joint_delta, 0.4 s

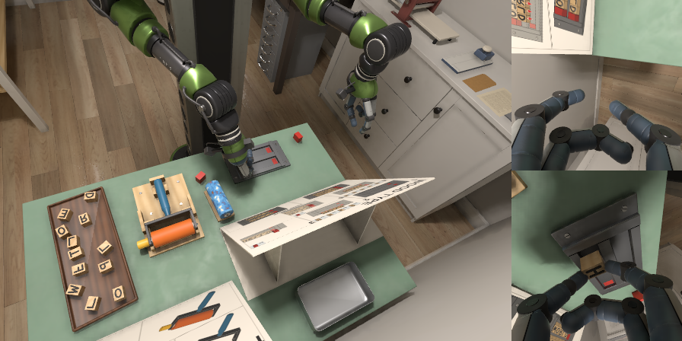R joints -26 -20 98 -9 -41 -122, 348 -40 51, -3 44 -90, -95 27 17, 0, tips 0 -19 146, 12 18 147, -12 -22 98. L joints 9 -17 115 -6 -108 -9, 389 282 147, 48 7 -88, -88 2 -48, 8, tips 0 24 146, 12 -23 147, -12 21 97. Torso joints 817. Base. Camera 726 -272 719, -44 30 -85, 40 91 12

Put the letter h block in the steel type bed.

R495500496481501525499t500504499i500493498m500500500 L500500500500500500499t500500500i500500500m500500500 B500500500
